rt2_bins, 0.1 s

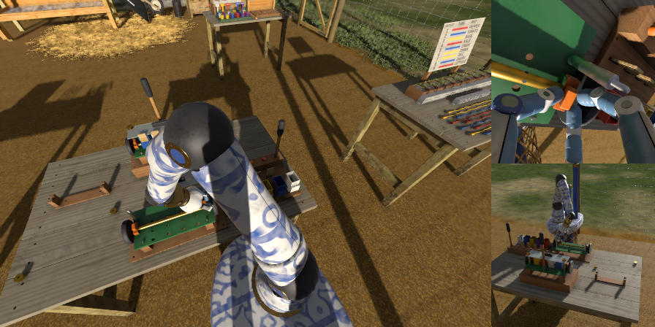R 405 137 110, 21 -42 -88, -3 -91 42, 15, tips 0 -21 146, 12 7 145, -10 7 144. Base. Camera 12 124 784, 60 -23 -77, -36 -93 0

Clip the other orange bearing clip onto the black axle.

0 128 128 131 128 128 128 227 128 129 128 128 128 128 128 128 128 128 128 128
